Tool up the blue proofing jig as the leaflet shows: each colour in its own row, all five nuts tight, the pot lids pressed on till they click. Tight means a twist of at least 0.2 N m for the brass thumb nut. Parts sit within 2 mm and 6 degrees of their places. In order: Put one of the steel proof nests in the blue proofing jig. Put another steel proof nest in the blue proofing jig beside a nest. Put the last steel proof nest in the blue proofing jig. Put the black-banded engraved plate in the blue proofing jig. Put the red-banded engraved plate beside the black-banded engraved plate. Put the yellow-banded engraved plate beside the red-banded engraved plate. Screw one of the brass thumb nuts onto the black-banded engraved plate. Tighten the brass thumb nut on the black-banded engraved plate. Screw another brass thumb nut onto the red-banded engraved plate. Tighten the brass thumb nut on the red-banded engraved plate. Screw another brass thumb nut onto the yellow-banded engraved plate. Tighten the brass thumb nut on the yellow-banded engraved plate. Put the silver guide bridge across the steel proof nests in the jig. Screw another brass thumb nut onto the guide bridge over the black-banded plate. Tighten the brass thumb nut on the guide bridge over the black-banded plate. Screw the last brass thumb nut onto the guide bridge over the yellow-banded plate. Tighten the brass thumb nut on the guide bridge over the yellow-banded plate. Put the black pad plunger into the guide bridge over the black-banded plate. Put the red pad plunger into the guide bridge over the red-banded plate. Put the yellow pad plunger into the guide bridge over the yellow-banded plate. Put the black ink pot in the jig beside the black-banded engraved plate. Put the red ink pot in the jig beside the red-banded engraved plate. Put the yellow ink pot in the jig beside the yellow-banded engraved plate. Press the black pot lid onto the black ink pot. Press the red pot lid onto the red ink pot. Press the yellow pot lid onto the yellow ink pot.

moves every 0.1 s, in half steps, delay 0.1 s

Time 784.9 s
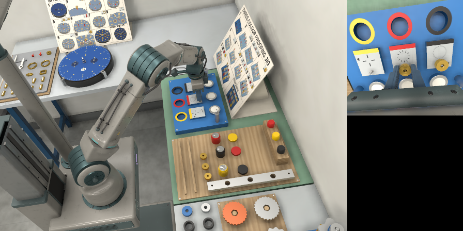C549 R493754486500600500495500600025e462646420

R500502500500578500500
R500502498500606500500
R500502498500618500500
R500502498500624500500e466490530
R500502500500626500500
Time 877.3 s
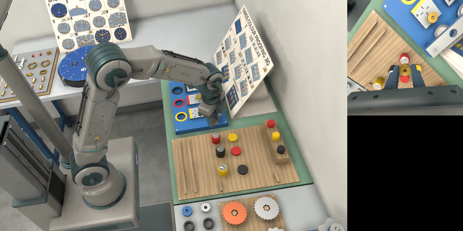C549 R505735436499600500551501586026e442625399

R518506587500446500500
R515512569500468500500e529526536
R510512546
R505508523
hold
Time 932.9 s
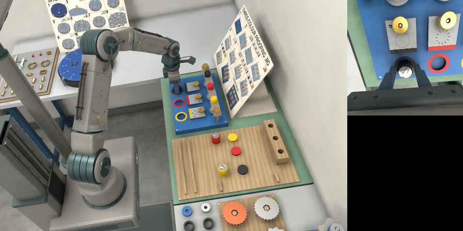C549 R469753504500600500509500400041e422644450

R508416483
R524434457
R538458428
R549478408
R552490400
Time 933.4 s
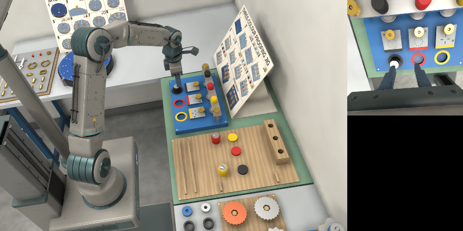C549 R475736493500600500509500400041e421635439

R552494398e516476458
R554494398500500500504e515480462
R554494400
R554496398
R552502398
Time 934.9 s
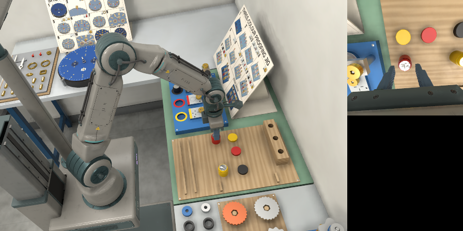C549 R506749432500600499509500400045e442631419

hold
R500504500
R500522500
R500540500
R500544500
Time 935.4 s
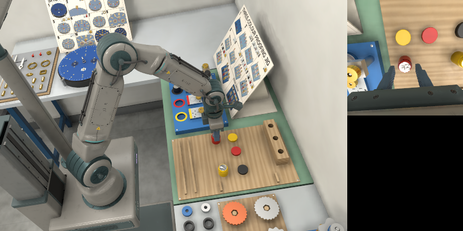C549 R506752432500600499509499400045e443632419

R500534500
R500520500
hold
hold
R498498500500500500460
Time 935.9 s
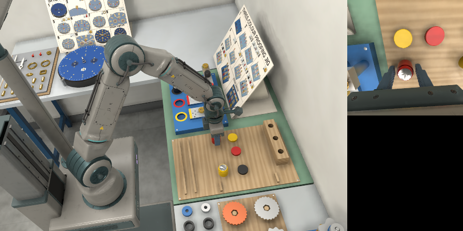C549 R506759432500600499509499400045e447635422

R498500500500500500460
R500500500500500500490
R500500500500500500490
R500500500500500500490
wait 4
R497472504
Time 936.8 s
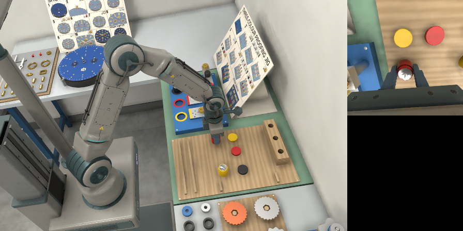C549 R506758432500600499509499400034e447635422

R492446511e464478495
R475442537
R457456563
R447470578
R443474581
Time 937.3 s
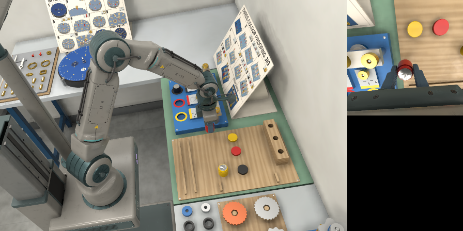C549 R500748441500600499509499400034e438630422

R440478583
R442480585
R442484585
R442490585
R442504583
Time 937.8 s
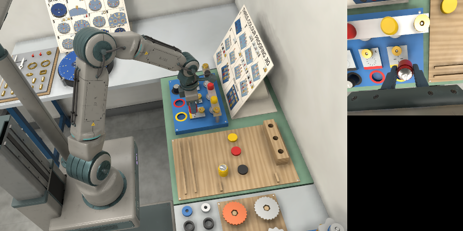C549 R485743463500600499509499400034e428628426

R445518581
R450532572e482524546
R459538561
R470536542
R480526528
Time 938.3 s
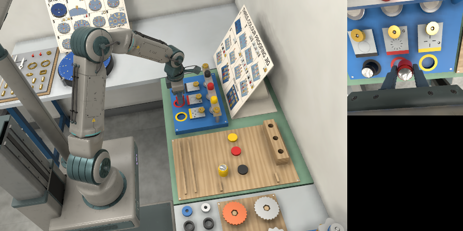C549 R473749482500600499509499400034e422633436

R490512513
hold
hold
R500500498
hold
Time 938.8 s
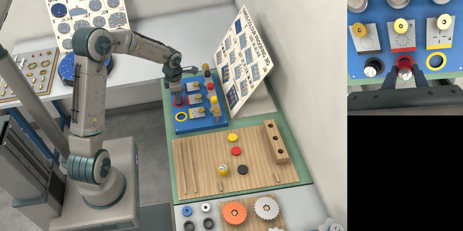C549 R471752484500600499509499400034e422635439

R500506500
R502512500
R500514500
R500512500
R500514498
R500516498
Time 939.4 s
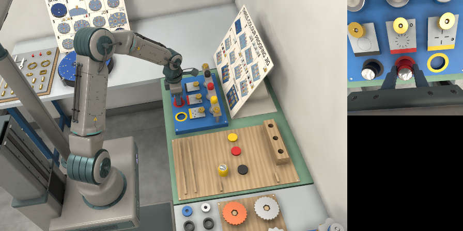C549 R471754484500600499509499400034e423636440

R500512500
hold
hold
R500502500500500500510
R500502500500500500507
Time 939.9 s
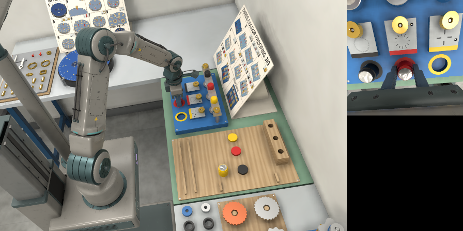C549 R471757484500600499509499400034e423637441

hold
hold
hold
hold
R500468498
R503438496
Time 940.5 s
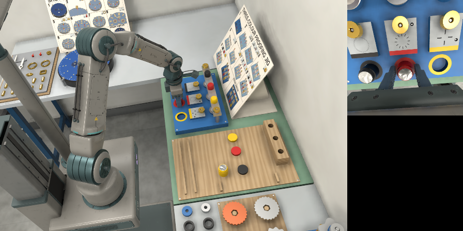C549 R471757484500600499509499400041e423637442

R506424485
R513434467
R526458439
R538484414
R544504401
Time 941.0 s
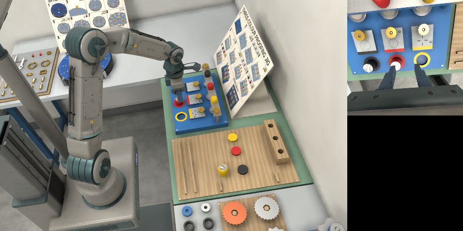C549 R475741475500600499509499400041e421629431

R544508401
R544508401e520490468
R546508399500500500504e520492470
R546510399
R544508399
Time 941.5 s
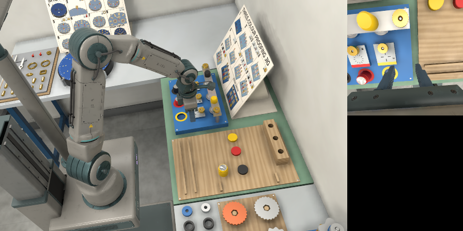C549 R486743449500600500509500400045e426626421

R544508399
R544508399
R544510401
R544510401
R544512401
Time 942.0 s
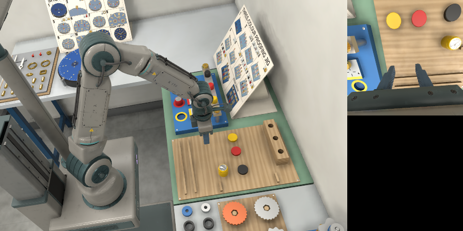C549 R497746423500600500509500400045e434625413

R544512401
R541512407
R538510416
R529510435
R518506456
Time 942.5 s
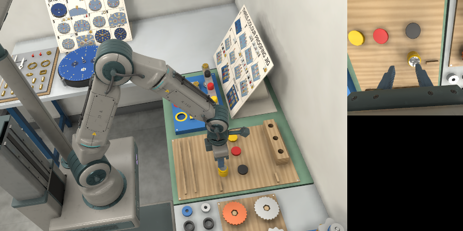C549 R508749399499600500509500400045e444628406

R509502479e510506503
Re503502508
hold
R500500500
R500504498
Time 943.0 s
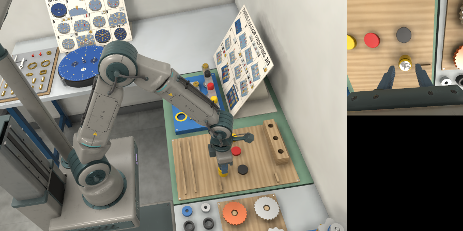C549 R509749395500600500509500400045e447629405

R500522500
R500540500
R500544500
R500536500
R500520500
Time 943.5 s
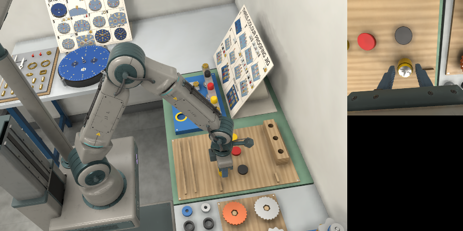C549 R509757395500600500509500400045e451631406

hold
hold
R498498500500500500460
R500500500500500500460
R500500500500500500460
